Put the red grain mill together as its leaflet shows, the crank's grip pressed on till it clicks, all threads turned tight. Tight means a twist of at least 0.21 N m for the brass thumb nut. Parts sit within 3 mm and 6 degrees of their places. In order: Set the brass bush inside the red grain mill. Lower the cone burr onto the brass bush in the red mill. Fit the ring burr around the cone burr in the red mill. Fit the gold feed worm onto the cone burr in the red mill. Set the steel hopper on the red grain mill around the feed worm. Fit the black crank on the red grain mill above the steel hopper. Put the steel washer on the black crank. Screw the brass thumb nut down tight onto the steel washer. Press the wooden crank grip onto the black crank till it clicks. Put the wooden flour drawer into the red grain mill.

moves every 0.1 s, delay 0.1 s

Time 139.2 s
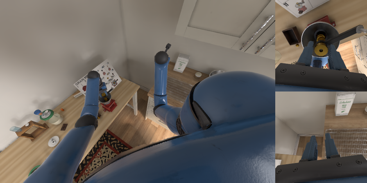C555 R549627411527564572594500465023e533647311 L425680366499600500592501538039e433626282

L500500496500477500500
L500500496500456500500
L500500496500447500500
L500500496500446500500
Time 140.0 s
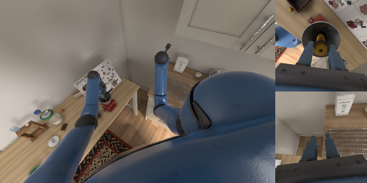C555 R549627411527564572594500465023e533647311 L425680366499600500490500600039e433626282

L500500496500446500500
L500500497500446500500
L500500497500445500500
L499500497500446500500
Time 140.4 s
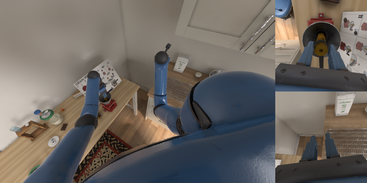C555 R549627411527564572594500465023e533647311 L425680366500600499420500560039e433625282

L499500496500446500500
L499499496500445500500
L500499496501445500500
L500500497501446500500
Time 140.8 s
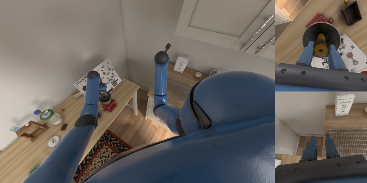C555 R549627411527564572594500465023e533647311 L425680366500600499402500482039e433625282

L500500497500446500500
L500500497500445500500
L500500496500445500500
L499500496500446500500
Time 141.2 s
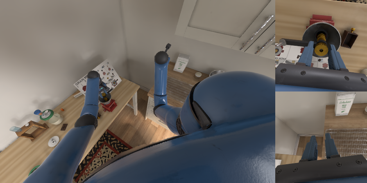C555 R549627411527564572594500465023e533647311 L425680366500600499447500415039e433625282

L499500497501446500500
L499500497501446500500
L500500496500445500500
L500500496500449500500
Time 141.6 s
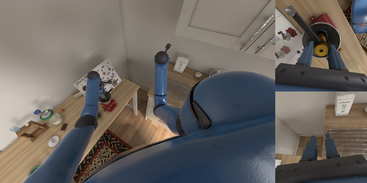C555 R549627411527564572594500465023e533647311 L425680366500600500526500403039e433626282

L500500497500469500500
L499500497500489500500
hold
hold
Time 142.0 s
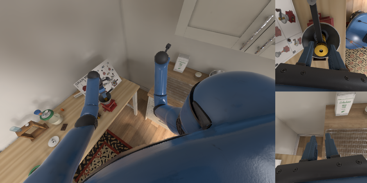C555 R549627411527564572594500465023e533647311 L425680366500600500560500420039e433626282

L500499496501500500484
hold
hold
hold
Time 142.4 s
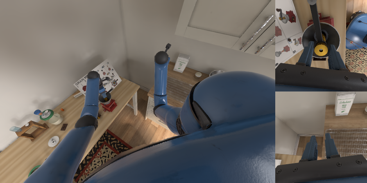C555 R549627411527564572594500465023e533647311 L425680366500600500561500420039e433626281

hold
hold
L499500497500504500500
L499500497500523500500
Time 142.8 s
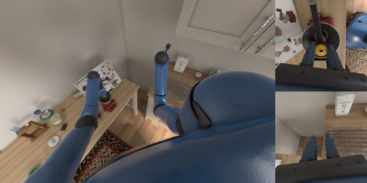C555 R549627411527564572594500465023e533647311 L425680366500600500560501420030e433626281

L499500497500543499490
L500500497500553499500
L499500496500554500500
L499500496500554500500
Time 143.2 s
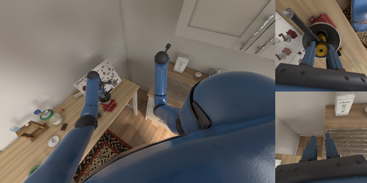C555 R549627411527564572594500465023e533647311 L425680366501600500500500400030e433626282

L499500496500555500500
L500500497500555500500
L500500497500554500500
L499500496500554500500
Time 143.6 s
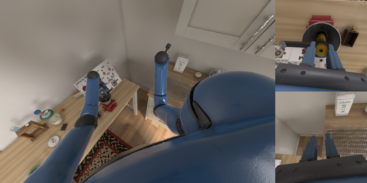C555 R548627411527564572594500465023e533647311 L425680366501600500426500432030e433626282

L499500496500555500500
L499500496500555500500
L499500496500554500500
L499500496500554500500
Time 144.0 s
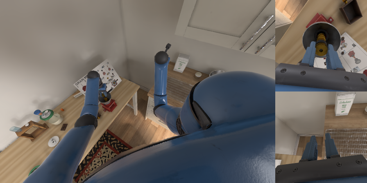C555 R548627411527564572594500465023e533647311 L425680366500600499400500509030e433625282

L499500497500555500500
L499500497500555500500
L499500497501554499500
L499500496500554499500
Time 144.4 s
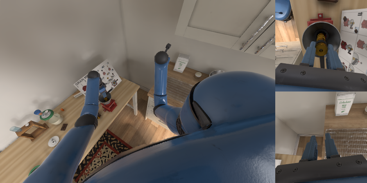C555 R548627411527564572594500465023e533647311 L425680366499600499439500579030e433625282

L499500496500555500500
L499500497500555500500
L500500497500555500500
L500500496500554500500
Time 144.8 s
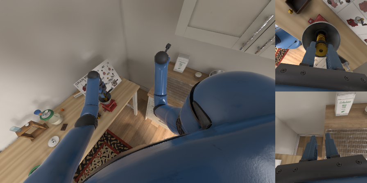C555 R549627411527564572594500465023e533647311 L425680366499600499517501599030e433625282

L500499496500554500500
L500499496500555500500
L500499496500551499510
L500499496500531499500
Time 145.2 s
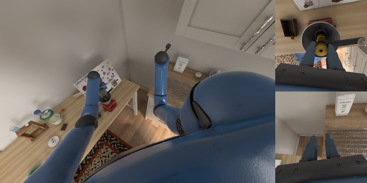C555 R549627411527564572594500465023e534647310 L425680366499600500584501555030e433626281

L499499496500511500500
hold
hold
L500500496
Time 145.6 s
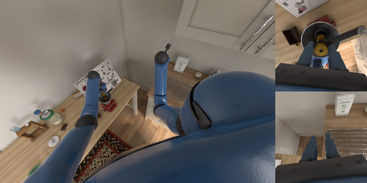C555 R549627411527564572594500465023e533647311 L425680366500600500592500538040e433626282

L500500497500496500500
L500500497500477500500
L499500497501456500500
L499500496501447500500
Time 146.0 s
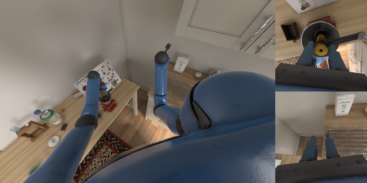C555 R549627411527564572594500465023e533647311 L425680366500600500580501559040e433625282

L500500496500446500500
L500500496500446500500
L500499496500446500500
L499500497500445500500
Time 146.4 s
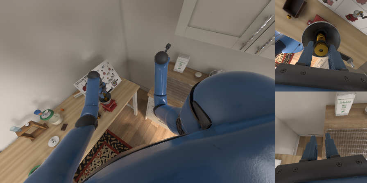C555 R549627411527564572594500465023e533647311 L425680366499600500512500599040e433626282

L499500497500445500500
L500500496500446500500
L500499496500446500500
L500499497500445500500
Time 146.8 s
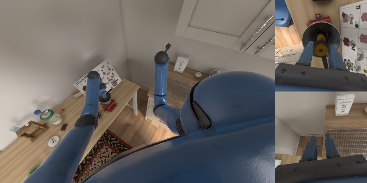C555 R549627411527564572594500465023e533647311 L425680365500600499435500576040e433625282

L499499497500445500500
L499500496500446500500
L500500496500446500500
L500500496501445500500
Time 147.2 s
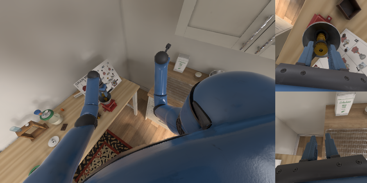C555 R549627411527564572594500465023e533647311 L425680366500600499400500503040e433625282

L500500497501445500500
L499500497500446500500
L499499497500446500500
L499500496500446500500
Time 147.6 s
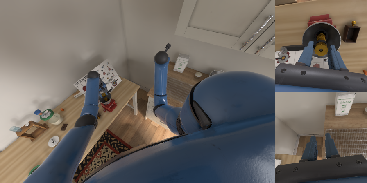C555 R549627411527564572594500465023e533647311 L425680366500600499430500428040e433625282

L500500496500446500500
L500500497500445500500
L500500497500445500500
L499499496501446500500
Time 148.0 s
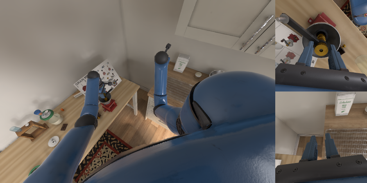C555 R549627411527564572594500465023e533647311 L425680366500600499506499400040e433625282

L499499496501449500500
L500500497500468500500
hold
hold
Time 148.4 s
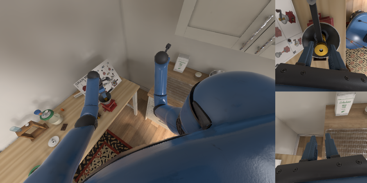C555 R549627411527564572594500465023e533647311 L425680366500600500560500420040e433626282

L499500496
hold
L499500496500500500483
hold
hold
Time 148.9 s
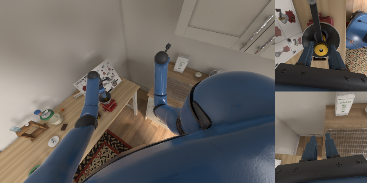C555 R549627411527564572594500465023e533647311 L425680366500600500560500420040e433626282

hold
hold
hold
L500500497501503500500
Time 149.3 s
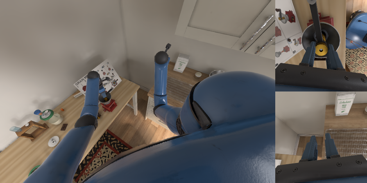C555 R549627411527564572594500465023e533647311 L425680366500600500560500420030e433626282

L500500497501523500500
L500500497500543500490
L500499497500552500500
L500499497500554500500
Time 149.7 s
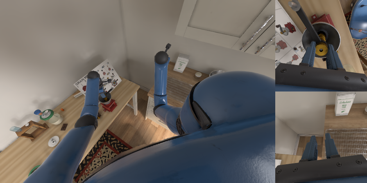C555 R549627411527564572594500465023e534647311 L425680366500600500521500402030e433626282

L500499497500555500500
L500499496500555500500
L500499496500554500500
L500499496500554500500
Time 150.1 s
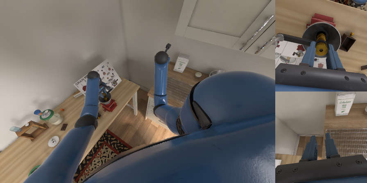C555 R549627411527564572594500465023e534647311 L425680366500600500442500419030e433626282

L500499496500555500500
L500499496500555500500
L500499496500554500500
L500499496500552500500
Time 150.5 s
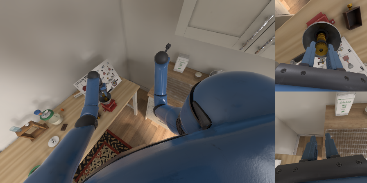C555 R549627411527564572594500465023e534647311 L425680366500600500401500488030e433626282

L500499496500539500500
L499499496500525500500
L499499496500519500500
L499499496500518500500
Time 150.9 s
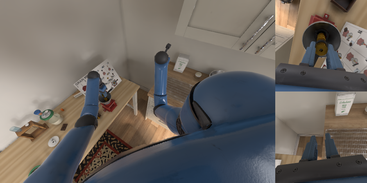C555 R549627411527564572594500465023e533647311 L425680366500600500408500540030e433626282

L499499496500518500500
L499499496500521500500
L499499496500533500500
L499499496500544500500
